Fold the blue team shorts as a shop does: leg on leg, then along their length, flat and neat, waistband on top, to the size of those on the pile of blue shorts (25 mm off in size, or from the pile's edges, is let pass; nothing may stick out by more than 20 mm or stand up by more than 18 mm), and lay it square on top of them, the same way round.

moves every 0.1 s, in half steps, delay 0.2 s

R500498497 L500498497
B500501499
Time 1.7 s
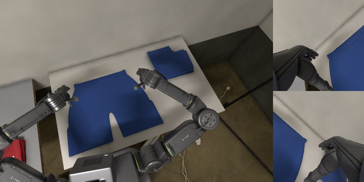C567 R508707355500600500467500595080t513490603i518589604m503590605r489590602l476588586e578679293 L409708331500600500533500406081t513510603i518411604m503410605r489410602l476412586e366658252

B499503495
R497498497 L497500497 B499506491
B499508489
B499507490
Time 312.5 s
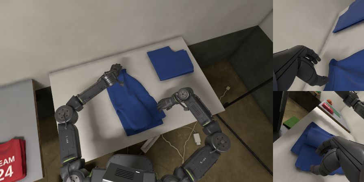C567 R546752325498600492402497482033t513516604i518562605m504562605r489563602l477564591e600708268 L471743389497596526469524408045t512489605i517432605m504432605r490432602l477431592e411706303

R467498514500492500500e474494531 L449500495500492500500 B500500484
R471498513500492500500e476496527 L455500495500492500500 B500500485
R473498511e479498524 L459498494500494500500 B500500487
R477500510501494501500e482500522 L465498494500494500500 B500500489
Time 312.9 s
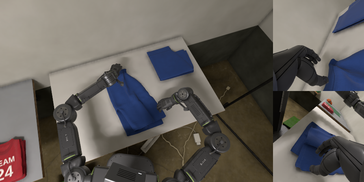C567 R546752325498600492402497482033t513516604i518562605m504562605r489563602l477564591e599707268 L471743389498597526469524408045t512489605i517432605m504432605r490432602l477431592e409705304

R480500507e485500519 L469498496 B500500491
R484498506500496500500e485498516 L475498496500496500500 B500500492
R487498504e487498515 L480498496 B500500494
R491498502500498500500e489500512 B500500496
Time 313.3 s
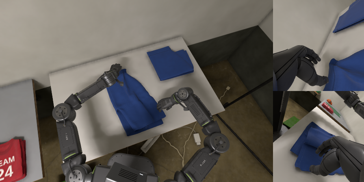C567 R546752325498600492402496482033t513516604i518562605m504562605r489563602l477564591e598706267 L471743389498596526469524408045t512489605i517432605m504432605r490432602l477431592e408705305

Re494498505 L493500498
hold
L497498497
hold
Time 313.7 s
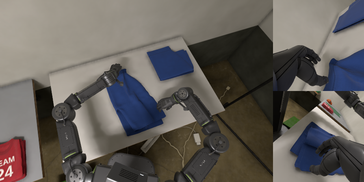C567 R546752325498600492402496482033t513516604i518562605m504562605r489563602l477564591e597706267 L471743389498597526469524408045t512489605i517432605m504432605r490432602l477431592e407705306

hold
hold
R500500497
R500504497e496494504 L501500499500504500500
R500508497500498500500e496490504 L506502500500506503500
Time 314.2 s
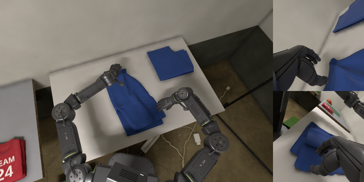C567 R546751325498600492402496482033t513516604i518562605m504562605r489563602l477564591e597706267 L471743389498597526469524408045t512489605i517432605m504432605r490432602l477431592e407706305

R503514497e496490504 L508502500498510504500
R504518496501496499500 L511504503498512507500
R506524495500496497500 L514504504498516507500
R506526495500496497500e494500505 L515506505498518507500
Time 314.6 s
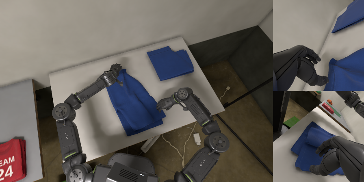C567 R546753325498600492402496481033t513516604i518562605m504562605r489563602l477564591e597704267 L471743389498597526465523409045t512489605i517432605m504432605r490432602l477431592e408705306

R504526496500496497500e494496505 L515506505498518507500
R506526497501496499500 L515506505498518507500
R507526496501494499500 L514504504500518508500
R506528495501494499500 L514506504498518510500
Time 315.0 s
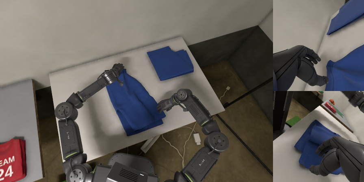C567 R547758324500600492402498479033t513516604i518562605m504562605r489563602l477564591e597704268 L474745390496597525455520413045t512489605i517432605m504432605r490432602l477431592e411706307

R506526495 L515506505497518508500
R504524496500496497500 L512506505498516507500
R504520496 L513504502498512504500
R503512497500498497500 L506502500498508504500
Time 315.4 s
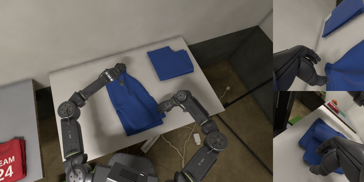C567 R548763324500600493403499475033t513516604i518562605m504562605r489563602l477564591e596706268 L477746392493597524444516418045t512489605i517432605m504432605r490432602l477431592e414706308

R500506497501498499500 L504502499500506503500
R500502497 L501500499
hold
hold
